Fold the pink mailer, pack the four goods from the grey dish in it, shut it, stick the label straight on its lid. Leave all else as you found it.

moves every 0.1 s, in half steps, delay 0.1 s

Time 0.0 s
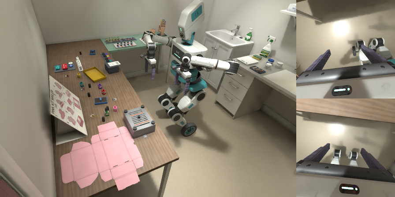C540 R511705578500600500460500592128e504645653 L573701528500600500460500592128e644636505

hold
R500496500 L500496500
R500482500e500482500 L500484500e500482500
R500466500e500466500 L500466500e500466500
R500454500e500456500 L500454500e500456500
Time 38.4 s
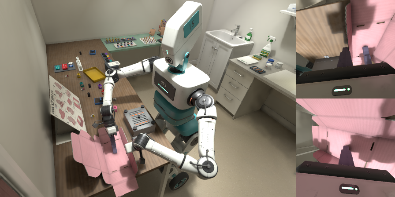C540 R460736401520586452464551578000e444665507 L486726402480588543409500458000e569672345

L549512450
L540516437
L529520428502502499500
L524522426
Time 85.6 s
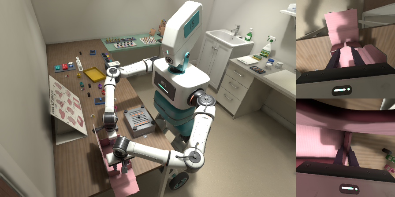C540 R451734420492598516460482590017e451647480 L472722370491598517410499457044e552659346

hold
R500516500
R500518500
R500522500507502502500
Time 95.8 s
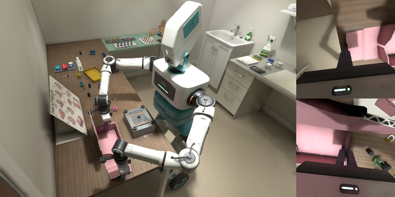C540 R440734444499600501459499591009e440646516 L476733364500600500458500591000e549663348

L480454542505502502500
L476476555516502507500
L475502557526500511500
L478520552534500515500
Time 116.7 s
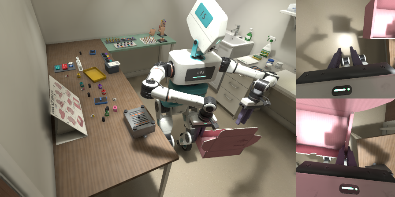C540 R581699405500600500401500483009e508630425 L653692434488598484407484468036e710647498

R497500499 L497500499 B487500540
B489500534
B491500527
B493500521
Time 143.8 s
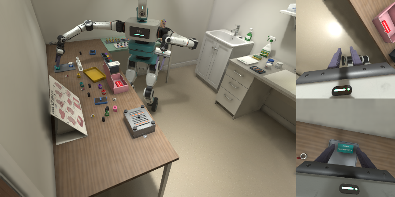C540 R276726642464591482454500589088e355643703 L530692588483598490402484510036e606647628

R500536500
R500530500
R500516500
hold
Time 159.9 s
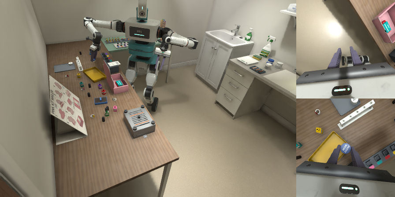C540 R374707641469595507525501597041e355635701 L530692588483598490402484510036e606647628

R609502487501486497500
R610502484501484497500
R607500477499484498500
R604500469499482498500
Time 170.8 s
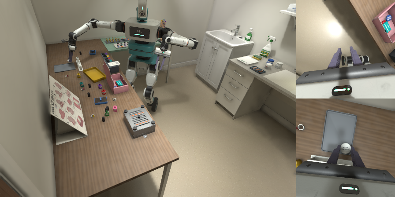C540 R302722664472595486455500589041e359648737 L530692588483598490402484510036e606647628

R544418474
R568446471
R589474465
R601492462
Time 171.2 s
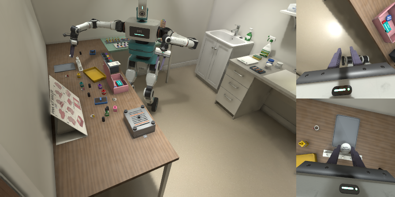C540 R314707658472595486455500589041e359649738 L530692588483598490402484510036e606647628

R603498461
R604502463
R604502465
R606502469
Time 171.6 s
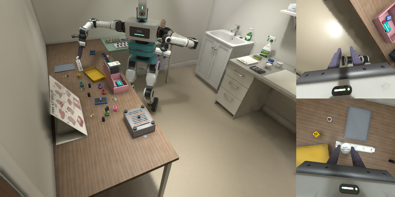C540 R337707650472595486455499589041e358647735 L530692588483598490402484510036e606647628

R607502471
R607502472
R607500477
R608500479e492476436
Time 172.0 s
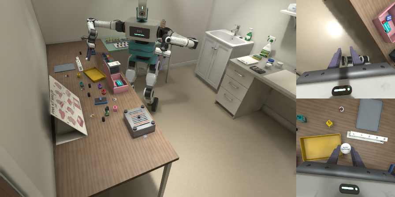C540 R361707644472595486455499589041e356644726 L530692588483598490402484510036e606647628

R606500479e494468425
R607500481e498466415
R607500483e507468403
R609500482e514468393
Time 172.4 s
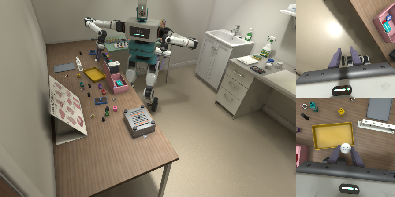C540 R384707640472595486455499589041e354638709 L530692588483598490402484510036e606647628

R608500481e524468387
R605502471e537470382
R598502459e552476381
R587500437e556480392
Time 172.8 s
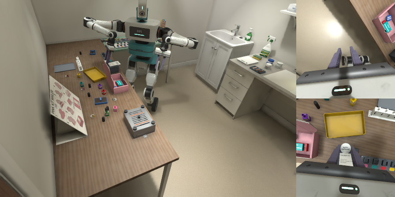C540 R408707635472595486455499589041e360631684 L530692588483598490402484510036e606647628

R575502423
R559502410
R546502400
R537502397
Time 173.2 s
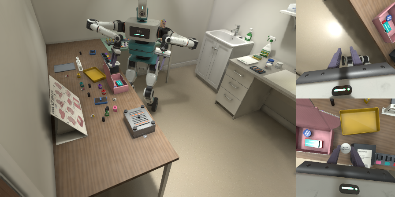C540 R423707618472595487455499589041e374628661 L530692588483598490402484510036e606647628

R531502395
R531504393
R526508397
R510530416
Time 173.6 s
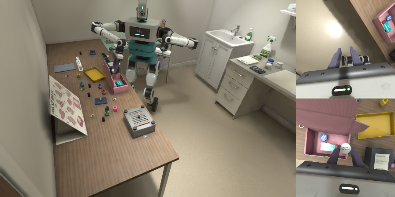C540 R431709595472595487455499589041e388630648 L530692588483598490402484510036e606647628

R492554436
R476572460
R469578476
R473570487
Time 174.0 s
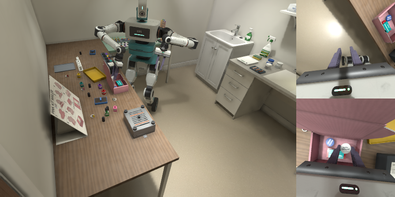C540 R430721583472595487455499589041e396637643 L530692588483598490402484510036e606647628

R483556494
R493540498
R497528499498500501514
R500514500
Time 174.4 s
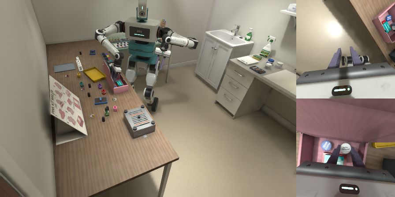C540 R427732582472595486455500589041e396644642 L530692588483598490402484510036e606647628

hold
hold
hold
hold
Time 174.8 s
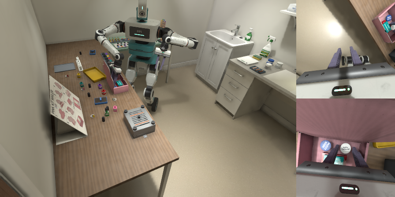C540 R427733582472595486455500589055e396645642 L530692588483598490402484510036e606647628

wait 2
R505480502 L500500500506492504500
R510458504 L500500500512482508500
R516442509e499460503 L500500500516476513500
R525434514 L498500501519474514500
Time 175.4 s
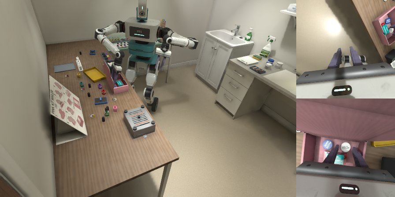C540 R429725583472595485455500589055e395640643 L530692588478597495403477498036e607647629

R530422520502500499500 L498500501519474514500
R531416529501498497493 L498500501517474515500
R516420545501498491500 L498498501517474515500
R497432564502498484500 L498500501519474514500
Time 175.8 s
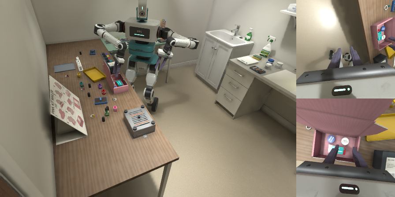C540 R434710588474595485454501589055e395633644 L530692588468595502407469478036e608648631

R480444575503498480500 L497500499519474514500
R472454582503496480493 L498500501519472514500
R469458585502496478500 L498500501519472514500
R468460586504496477500 L500500500517474515500
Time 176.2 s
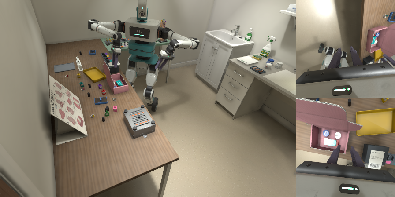C540 R430698605489598485452507587041e379628656 L529692589457590508418465455036e610649634

R467460584504496477500 L498500501517474515500
R469460583502496478494 L498500501519474514500
R469460583502496478500 L498500501516478513500
R470460581505496479500 L500500500513482510500
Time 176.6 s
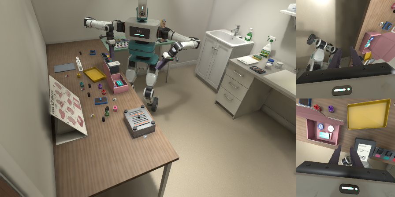C540 R423689623506599486451515586035e363629678 L529692589445583510433464435036e613649638

R475468566504496483500 L500500500509488505500
R481478549504498488500 L500500500503496501500
R491488525503498492500
R497496508
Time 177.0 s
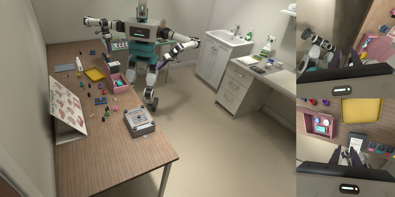C540 R418682636518598488451520585035e356633697 L529692589442581510439465429036e615649640

hold
hold
hold
hold
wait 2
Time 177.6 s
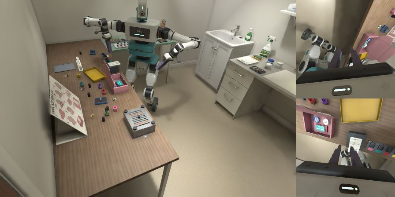C540 R417682636518598489451519585035e356633698 L529692589442581510439465429036e615649640

R498502501
hold
R500500500
hold
B500500503
B500500511
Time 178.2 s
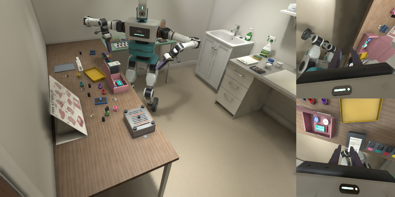C540 R417682636518598489451519585035e356633699 L529692589442581510439465429036e615649640

B500500523
L502500499 B499500536
R502500499 B499500547
Re501492502 L503500501 B499500556
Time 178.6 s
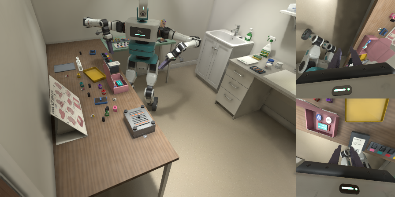C540 R422682631519598490445519582035e357633690 L537692591441581506444465425036e619649648

B500500564
R502500499 B499500570
B499500574
L501500502 B499500576
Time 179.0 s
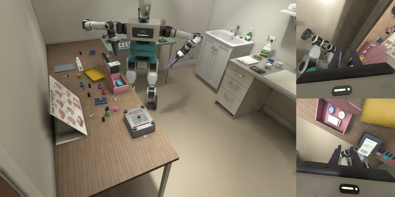C540 R438682620521598494431519570035e363632664 L558692602441581494459465416036e628649674

B499500575
B499500572
B499500568
B499500562
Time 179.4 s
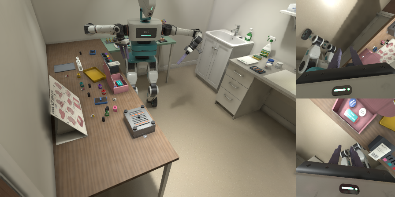C540 R460682610521598499417519552035e377632636 L581692620444581481480465409036e632649706

B500500554
L499500498 B500500544
B500500533
R498500501 B499500521
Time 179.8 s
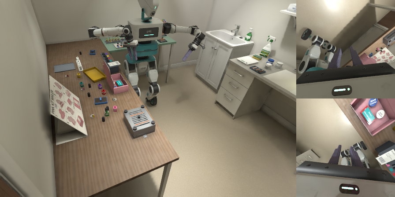C540 R477682606521598502409519537035e391632618 L595692637448581472495464407036e631649730

B500500509
R497500499 L497500499 B505500501
B513500499
B523500500
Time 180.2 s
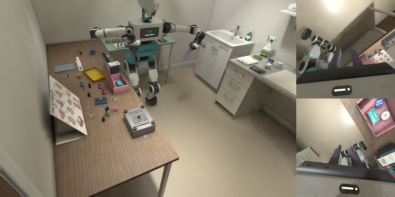C540 R481682605521598503408519534035e394632613 L597692640449581470499464407036e630649734

B533500500
L501500497 B543500500
B550500500
B556500500
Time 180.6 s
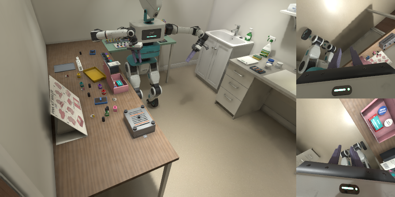C540 R487682593522598503408519534035e400632601 L603692628449581470499464407036e636649722

R500500500 B561500500
B565500500
B566500500
B566500500
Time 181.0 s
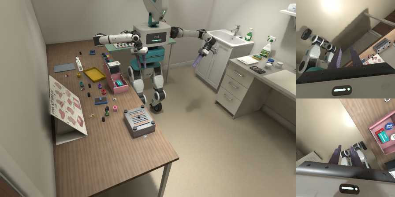C540 R498682568522598503408519534035e411632577 L614692603449581470499465406036e647649698

B565500500
B563500500
B559500500
B553500500
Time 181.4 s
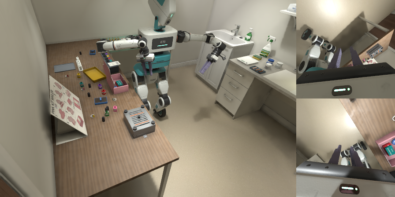C540 R510682542521598503408519534035e423632551 L626692577449581470499465406036e659649671

B546500500
B537500500
B528500500
B519500500
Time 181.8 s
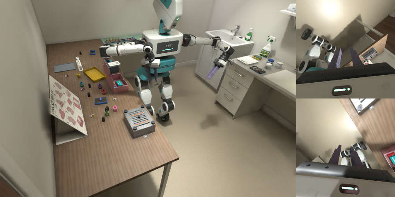C540 R519682523521598503408519534035e432632532 L635692558449581470499465406036e668649652

B509500499
B502500497
B499500492
B499500485
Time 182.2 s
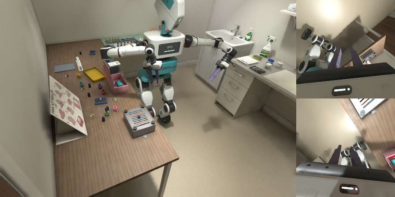C540 R521682518521598503408519534035e434632528 L637692553449581470498465406036e670649647

B499500478
B500500471
R498500501 B499500464
L499500498 B499500457
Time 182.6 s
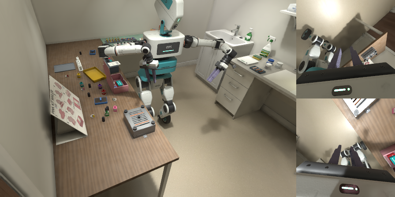C540 R514682520522598501410519540035e428632535 L632692547447581474493465407036e672649639

B499500451
B498500446
R500500500500502500500 B498500441
B498500436
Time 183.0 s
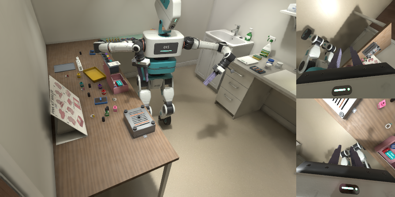C540 R499682525522598498417519553035e416632552 L620692534444581482479465409036e672649619

L499500498 B497500431
B497500428
R498500501 B497500425
B497500422
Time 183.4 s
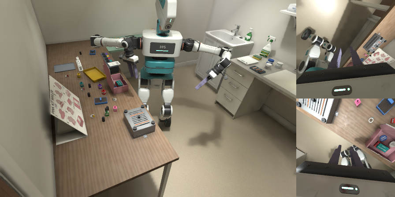C540 R479682535521598493430519569035e403632579 L599692519441581494460465415036e668649591

B497500419
B497501418
B497501418
B497500418
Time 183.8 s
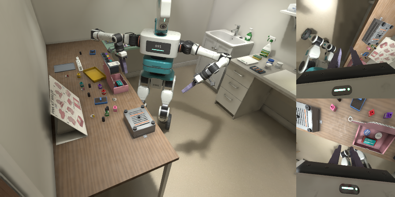C540 R459682553519598489450520584035e396633614 L571692507442581508441465427036e656649560

B497500418
L498500501 B497500419
B498500420
B498500423
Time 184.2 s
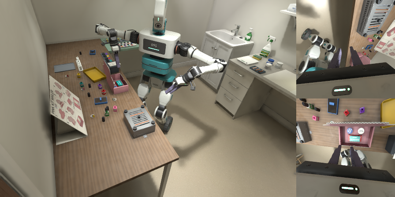C540 R443682575515598484472520594035e398633650 L541692503446581523425465445036e636649533

B497500426
B497500430
B497501434
B498501438
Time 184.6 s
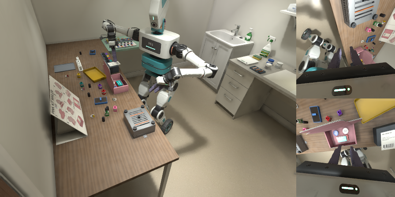C540 R435682598511598481494520598035e408633681 L513692505452581535414465463036e612650513

L502500499 B498500443
B498500449
R500500500 B498500455
L502500499 B499500461
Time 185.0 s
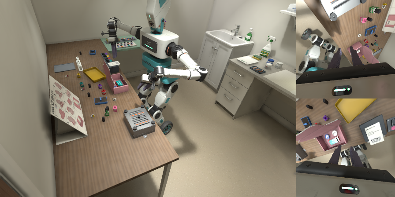C540 R432682617508598479512520597035e420633703 L492692512459581542409465479036e592649502

B499500468
R499500498 B499500475
B499500481
B500500488
